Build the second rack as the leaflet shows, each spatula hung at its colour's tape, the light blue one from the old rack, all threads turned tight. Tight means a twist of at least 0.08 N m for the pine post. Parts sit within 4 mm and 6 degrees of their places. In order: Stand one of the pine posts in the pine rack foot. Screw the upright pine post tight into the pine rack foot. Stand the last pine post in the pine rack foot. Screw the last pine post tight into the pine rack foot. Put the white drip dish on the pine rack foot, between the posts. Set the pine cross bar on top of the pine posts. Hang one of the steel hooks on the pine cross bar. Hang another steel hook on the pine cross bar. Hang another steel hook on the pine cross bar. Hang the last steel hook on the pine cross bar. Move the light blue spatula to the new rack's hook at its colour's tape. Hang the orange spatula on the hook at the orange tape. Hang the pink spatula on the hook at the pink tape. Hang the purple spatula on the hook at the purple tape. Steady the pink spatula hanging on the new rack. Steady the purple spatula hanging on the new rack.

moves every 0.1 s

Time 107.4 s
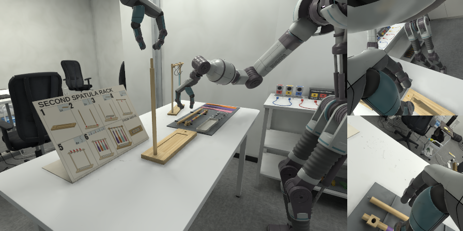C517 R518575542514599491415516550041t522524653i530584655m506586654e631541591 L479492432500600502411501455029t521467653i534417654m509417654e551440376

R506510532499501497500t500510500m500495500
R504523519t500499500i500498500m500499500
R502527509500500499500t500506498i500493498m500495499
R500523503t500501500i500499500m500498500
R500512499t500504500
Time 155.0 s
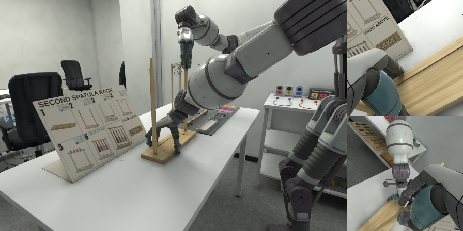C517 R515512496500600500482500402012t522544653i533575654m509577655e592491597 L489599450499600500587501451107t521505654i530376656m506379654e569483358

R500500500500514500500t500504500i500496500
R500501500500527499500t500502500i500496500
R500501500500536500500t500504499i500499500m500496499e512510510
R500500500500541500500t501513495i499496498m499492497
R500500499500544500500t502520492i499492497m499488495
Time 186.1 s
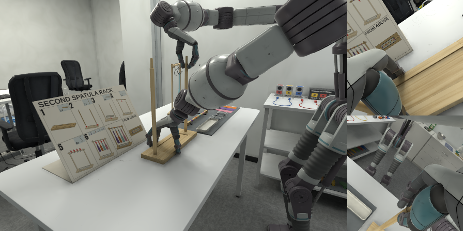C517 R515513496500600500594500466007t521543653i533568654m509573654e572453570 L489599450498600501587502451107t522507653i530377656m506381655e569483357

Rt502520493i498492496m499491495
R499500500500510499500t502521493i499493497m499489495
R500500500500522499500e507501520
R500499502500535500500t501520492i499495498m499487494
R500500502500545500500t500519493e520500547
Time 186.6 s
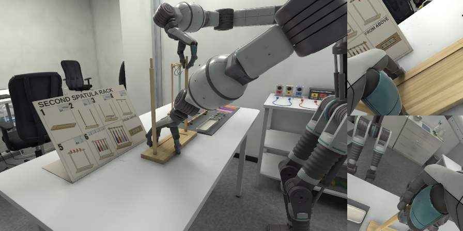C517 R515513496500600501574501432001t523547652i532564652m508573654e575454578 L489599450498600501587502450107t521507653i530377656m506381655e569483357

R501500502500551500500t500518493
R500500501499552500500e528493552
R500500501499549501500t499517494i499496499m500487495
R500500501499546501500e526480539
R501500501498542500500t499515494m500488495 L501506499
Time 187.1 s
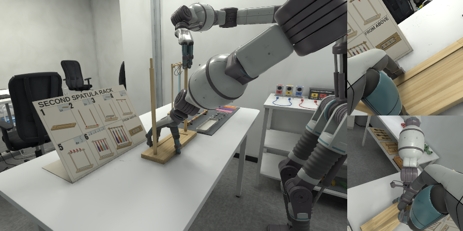C517 R515513496500600501492501400001t522547652i532564652m508573654e587448602 L489599450498600501587502451107t522507653i530377656m506380655e569483358

R501500501498536500500t499514495i500497499m500489496e517471521
R501501501499532501500t499513495m500490496
R500500501500530501500t498512496i500498499
R500500501500528500500t498511496 L501505498
R500501501500527500500m500489495
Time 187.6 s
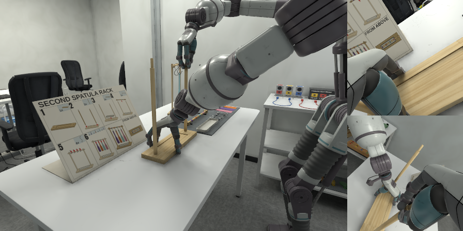C517 R516513495500600499439500421002t522547652i533564652m509574655e593430607 L489599450498600501587502451107t522507653i530377656m506381655e569483358

R501501502501526500500t498510497i499499500e502476495
R501501501501526500500e500500500
R500501501501529500500i499498499e497525505 Lt498481503
R500501502501534500500m499490496e494541504
R500501502501538500500t498509497i500498499e490538495
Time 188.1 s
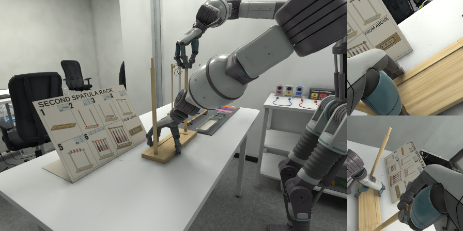C517 R516513495501600499406500465002t522548652i533565653m509575655e592434607 L489599451499600501587502451108t522507653i530377656m506381655e569483358

R500501501501543500500
R499502500502547500500t497507497m499487495 L500505498
R499502500502550500500e474499460
R499501501502552500500t497508497i499497499m500486495e473492453
R500501501502553500500t497510497i499497499e474492449
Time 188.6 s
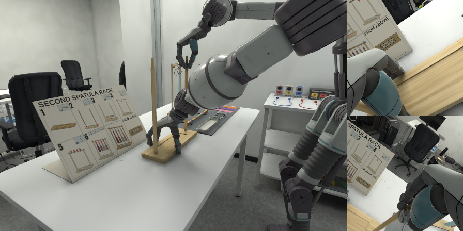C517 R516513495500600498414501551002t522547652i533564653m509574655e581439591 L489599451499600501587501451108t522507653i530377656m506381655e569483358

R500501501503552499500
R501502501503552499500m499489495e479494448
R501502501502551499500t497510497i499499500m499490496e485470446
R501502501502544499500t497509497m499491496e491462451
R500501501502535499500t497509497e495473462 L500504497
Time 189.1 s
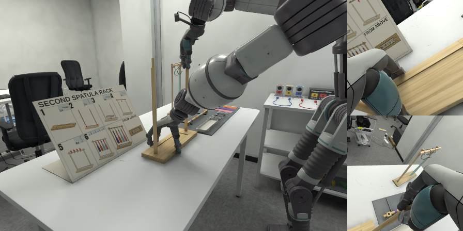C517 R515513495499600499485501599002t521545653i532563653m509573655e573429565 L489599451499600501587502450108t522507653i530377656m506381655e569483358

R500501502501521499500t497508497i500501500e497487478 L500505497
R501501502501508499500
Rt498508498m499492497
Rt498509497m499491496
R500500500500500500500t498510497
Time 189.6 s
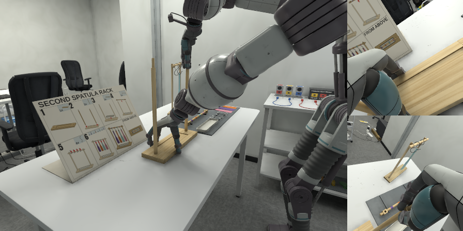C517 R515513495499600499498501600003t521545653i532563652m509572655e572426559 L490599451499600501587502450108t522507653i530377656m506381655e569483358

hold
hold
hold
R499500500500500500500
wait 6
Lt497481502i499504501
hold
Rt498506498m500494497
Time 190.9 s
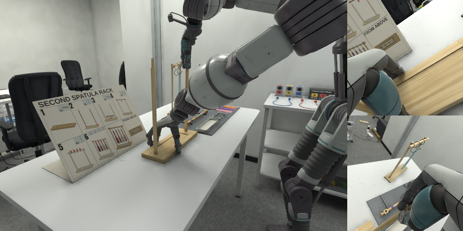C517 R515513495499600499498501600003t521545653i533564652m509572655e572426559 L490599451499600501587502450107t522506653i530377656m506380655e569483358

R501501501t500501500m500499500
R502501502501499499500t500499500m500501500
Ri500501500 L499505497
R501502501501494499500t500500499i500502500m500501500
R501502501500483499500t500500499i500503500m500502500
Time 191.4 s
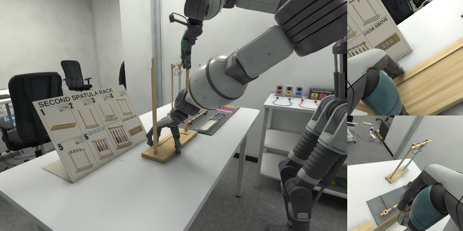C517 R515513495500600500491500600007t522542653i533564652m509574655e572426560 L490599451498600501587502450107t522506653i530377656m506380655e569483358

R501501501500470500500t499497500i500506501m500504500e507487518
R501500502500458500500t499492500i501514502m500507500
R501500501500450500500t499489500i501517501m500508500e516483537
R500500501500448500500t500494500i500517501m500505500 L499505497
R500500501499447500500i500507501e522490547
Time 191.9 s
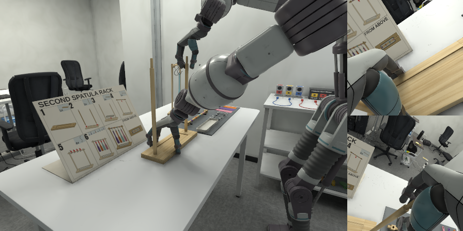C517 R516513495501600501421500561031t521532653i533586654m509583655e578419575 L489599451498600501587502450107t520506653i530377656m507380654e569483358

R500501501499447500500i500500501
R500499501499448501500i500496500e525500550
R500500501498450501500 L500506498t500483503m500508501
R499500502498453500500e522505539
R499501502498460500500e517500526
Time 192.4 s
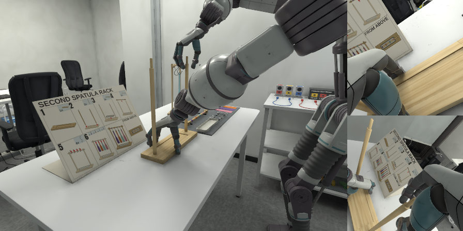C517 R516513496500600501403501475030t521533653i533583654m509583655e590418597 L489599451498600501587502451108t520506654i530376655m507380655e569483358

R498500501499466500500e512491514 L500505498
R498500500499469500500
R498500500499471500500e506500508 Lt502482502i500505501m499509500
R498500501499474500500
R497499501499475500500e501512507
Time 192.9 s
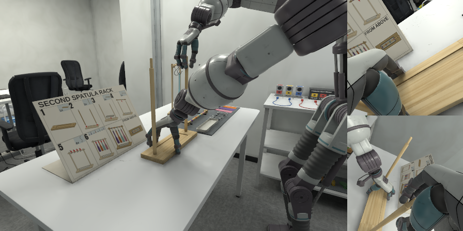C517 R516513496500600501430500429030t521533653i533582654m509583655e594417603 L489599450498600501587502450107t521506653i530377655m506380654e569483358

R498501501499475500500e499523508
R498500499499475500500
R498501500499473500500
R498502500499471499500e492544503 L501506499
R498501500500470499500
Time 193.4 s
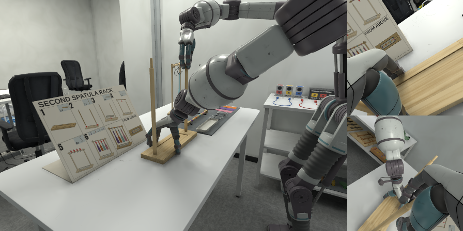C517 R516513496500600499473499404030t521533653i533582654m509583655e592435606 L489599450498600501587502450107t521506653i530377655m506380654e569483358

R498500499500465500500
R498500499500460500500e482530476 L501505498
R498501499501455500500
R498500498501451500500e473515455
R498503498501449499500 L501505499
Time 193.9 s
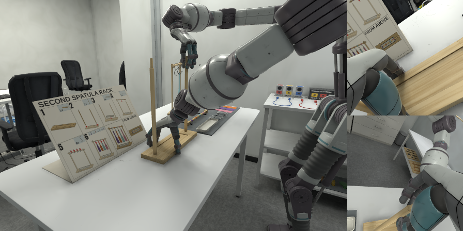C517 R515513496499600498552499414030t521533653i533582654m509583655e582450593 L489599450498600501587502451107t521506653i530377655m506380654e569483358

R498501498502448499500e473502444
R498501498502453500500
R498499498502461500500e484494457
R499501500503474500500
R499500501503488500500
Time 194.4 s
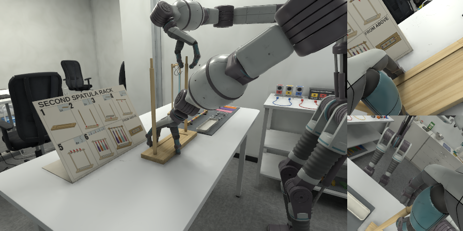C517 R515513496500600499594500467030t521533653i533582654m509583655e572451570 L489599450498600501587502451107t521506653i530377655m506380654e569483358

R499501501
hold
Lt502482503i499505501m500508501
Rt500503500i500497500m500496499
Rt500504500i500496500m500495500
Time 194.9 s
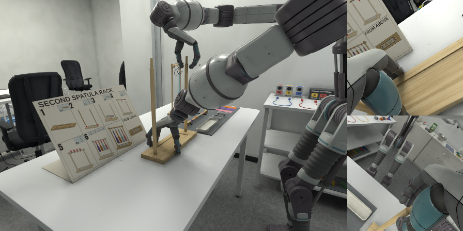C517 R515513496500600500595500467026t521534653i533581654m509581654e572450569 L489599450498600501587502451108t521506653i530377655m506380655e569483358

Rt500504500i500496500m500495500
R499501500500501500500t500504500i500496500m500495500
Rt500503500i500496500m500495500
Rt500503500i500496500m500495500
R499500500500501500500t500504500i500496500m500495500
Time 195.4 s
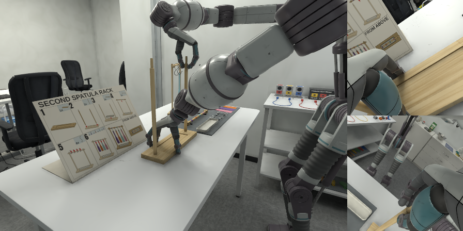C517 R515513496500600500594500466014t521539653i533574654m509573655e572451569 L489599450498600501587502451108t522506653i530377655m506380655e569483358

Rt500504500i500495500
Rt500499500i500498500m500499500
Rt501509497i499497498m500495497
R499501500500507500500t502520493i499493497m499490495
R500501500500519500500t503526491i498490496m499487494
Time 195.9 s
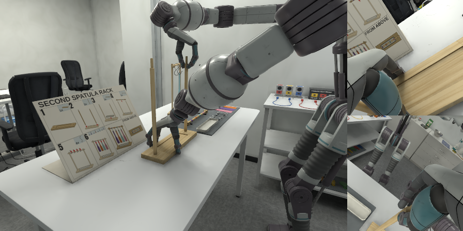C517 R515513495500600500591500459004t522544652i533567652m508571654e572451571 L489599450498600501587502451108t522506653i530377655m506380655e569483358

R500500501500531500500t502525491i499492497m499487494e511500531 L501506499
R500500502500541500500t502524491i499492497m499485493
R500500502499547500500t501524491e522497549 L501505499t500482503
R501500502499549500500t501522491i499494498
R501500501499549500500t501520492i499496499m500485493e527488548
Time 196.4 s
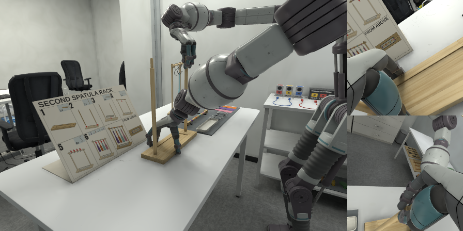C517 R515513496500600501534501406001t523546652i533564652m507571654e581449591 L489599450499600501587502451108t522507654i530377655m506380655e569483358

R501501501499548500500t500518493i499497499m501487494
R501501501499545500500t500516494i499498499m500488495e523473533
R501501502499539501500t500515495i499499499m500488495
R501501502499535501500t500513495m499488495e515460513
R500501501499532500500t500513496i500499500m500488495
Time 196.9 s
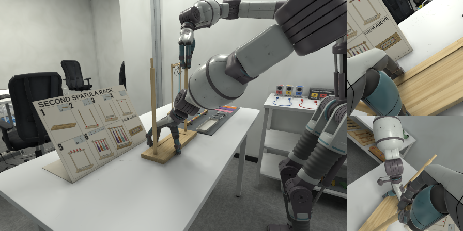C517 R516513496500600500461500408002t522546652i532566652m508573655e592434605 L489599450499600501587501451108t522507654i530377655m506380655e569483358

R500501501500529500500t499512496
R501501502500523500500t499513496i500498500e505456490 Lt499481502m500507500
R501501502500513500500
Rt499511496
Rt499510496i499499499m499488495
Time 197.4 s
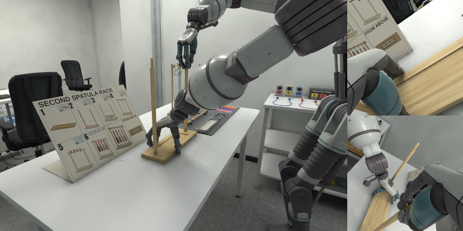C517 R516513495500600499437499422002t522546652i533565653m509573655e594418603 L489599450498600501587502451107t522506653i530377655m506380655e569483358

Rt499509497
R499501500500500500500t499508497i499500500m499489495
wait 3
R499500500500500500500
Lt498482503
hold
hold
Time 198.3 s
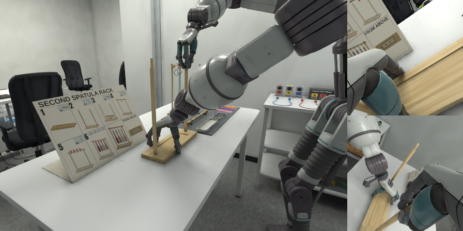C517 R516513495499600499437499422003t522546652i532566653m509573655e594418602 L489599450499600501587502451108t521507653i530377655m506380655e569483358

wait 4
Rt498508497
R500501502t499504499m500495498
R500501503501500499500t501500500m500499500
R500501503501499499500t500499500i500501500m500501500
R499502502501497500500
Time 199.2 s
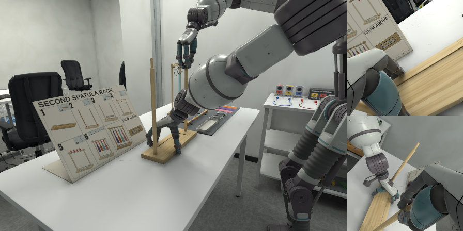C517 R516512495500600500438500422006t522545652i533567653m509575656e594418603 L489599450499600501587501451108t521507654i530377655m506380655e569483358

R499502501500489500500t500498500i500501500m500500499e499532512
R499502501500479500500t500498500i500501500m500500499
R498502503500472499500t500494500i500506500m500504499
R497500501500469500500t500490501i500513500m500508499
R498501499499467500500t499492501i500514500m500508499
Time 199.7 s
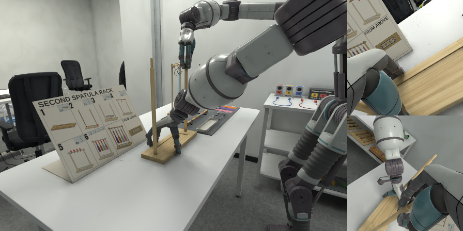C517 R516513496499600500472500404019t522539652i533575653m509580655e591438606 L489599451499600500587501451108t521507653i529377655m506380654e569483358

R498501499500463500500t499495501i500511501m500505500e484532481 L500504498
R498501499500458499500i500503501m501500500
R497500498500453499500t500499500i500498501m500498500e474519460 L500505499
R497502498501450499500m500498500
R497501498501449500500e473505446
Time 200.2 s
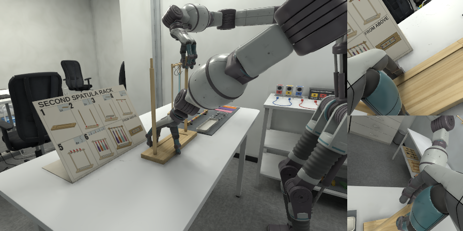C517 R515513496499600499550500413029t521534653i533583655m509583654e581452590 L489599450499600500587501451108t520507653i529377655m506380654e569483358

R498501497501449500500e475496444
R498500498501452500500e479488447
R499501498502460499500
R499500499502472500500
R499501499502487500500 Lt501481503
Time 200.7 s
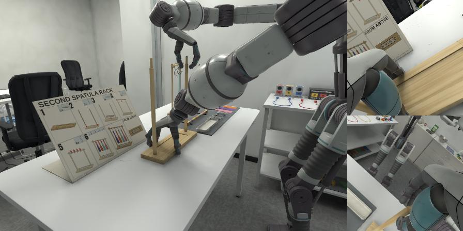C517 R515513496500600498596500473028t521534653i533582655m509583655e572450568 L489599450499600501587501451108t520507653i529377655m506380654e569483358

hold
hold
R499500500
hold
Rt500501500i501498500m500499500
Rt500504500i501494500m500495500
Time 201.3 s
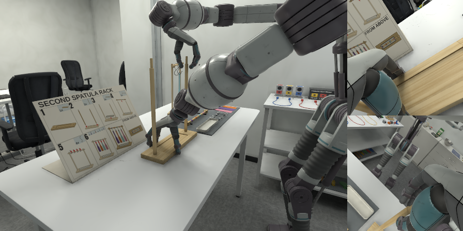C517 R515513496500600500597500476028t521534653i533582655m509583655e571450566 L489599450499600501587501451108t520507653i529377655m506380654e569483358

R499501500
Rt500504500i500494500m500495500
Rt500504500i500494500m500495500
R499501500500501500500t500504500i500494500m500495500 Lt502481503
Rt500504500i500495500m500495500
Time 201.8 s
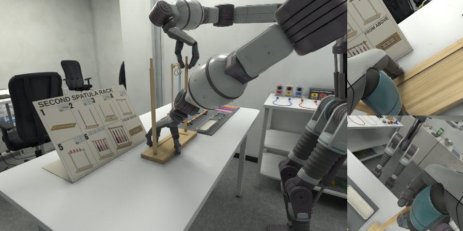C517 R515513496500600500597500475013t522540653i534572655m509575655e571450567 L489599450499600501587501451108t520507653i529377655m506380654e569483358

R499500500500501500500t500504500m500500499
Rt500504500m500501499
Rt500504499i499497499m500496499
R499501500500502500500t500507497i499495498m500493498
R499501500500512500500t500508497i499495498m500492498e503499511
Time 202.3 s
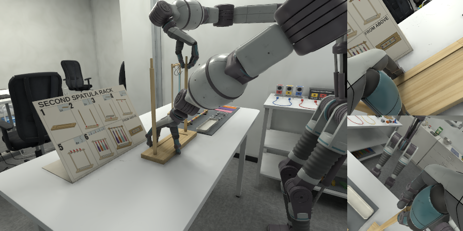C517 R515513496500600500596500473006t522544653i533567654m509573655e571450567 L489599450499600501587501451108t521507654i529377655m506380654e569483358

R499501501500525500500t500509497i499496499
R500500502500537500500t500510497e513501537
R500500502499546500500t500511497i499497499m499492497e519499548
R500500502499550500500t501513496i499496498
R500501502499551500500t501513496m499491496e526494553
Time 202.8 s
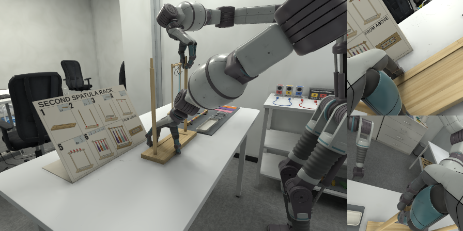C517 R515513496500600501557501418003t522545653i533564653m509573655e579449586 L489599450499600501587501451108t522507654i529377655m506380654e569483358

R500501501498551500500t501514496m499490496e527485549
R500500501498550500500t500513496i500497499
R500500501499544500500t500512496e523472531
R500501501499538501500i500498500m500491497 Lt499482503m500507501
R500501501499535501500t499510497m500492497e515458511
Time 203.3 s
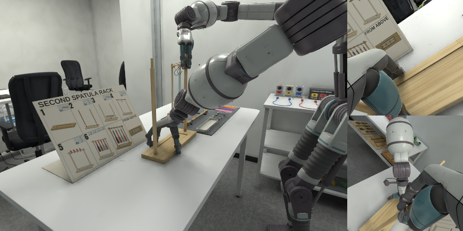C517 R515513496500600501476501403002t523546652i533563653m508573655e590436604 L489599450499600501587501451108t522507654i529377655m505380655e569483358

R501501501499531500500t499509497
R500501501499528500500t499507498i499499500m500492497e507450492
R500501501500521500500t499506498i499500500m500492497
R500501502500511500500t499505498m500493497 Lt498481502i501505501
hold
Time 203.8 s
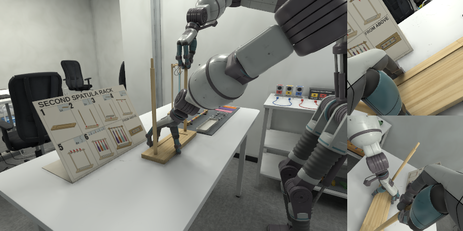C517 R515513495500600499438500422003t522546652i533564654m509574655e593416601 L489599450499600501587501451108t522507654i530377655m505380655e569483358

Rt499504499
Rt499505498
R499501500500500500500t499506498i500499499m499492497
hold
Rm499490496
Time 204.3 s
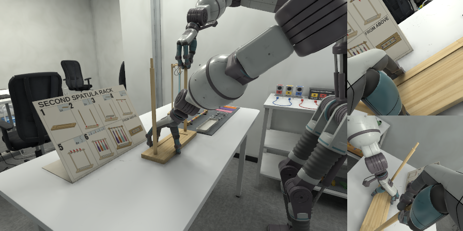C517 R515513495500600499437499422003t522546652i533564653m509574655e593416601 L489599450498600501587502451107t522506653i530377655m506381655e569483358

hold
R499501500 Lt497482502m501507500
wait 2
L501505499
Rt499504499m500493497
R500501502t500501500m500498499
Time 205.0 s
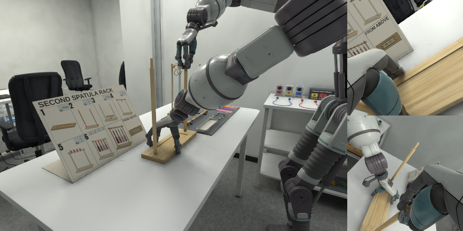C517 R515513495500600499437499422003t522545652i533564653m508574655e593415601 L489599450498600501587502451107t522506653i530377656m506381655e569483358

R500501503501500500500t500499500i500501500m500501500
R500501502501499500500 L501506499
R500501501500497500500t500499500i500501500
R499501501500489500500t500498500m500500499e499529512
R498501501500479500500t500496500i500503500m500502499
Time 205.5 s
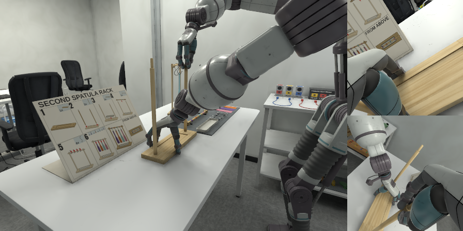C517 R516513496499600500447500415008t522544652i533567654m508577655e593420603 L489599450498600501587502451107t521506653i530377656m506380654e569484358

R498501502500472499500t500493500i501511500m500505499
R498501501500468499500t500490500i500517500m500509499e491546500
R498501499500466500500t500493501i500517500m501508499
R497500498500462500500i499510500m501502500e483534482 L501505499
R498501499500456499500i500501501
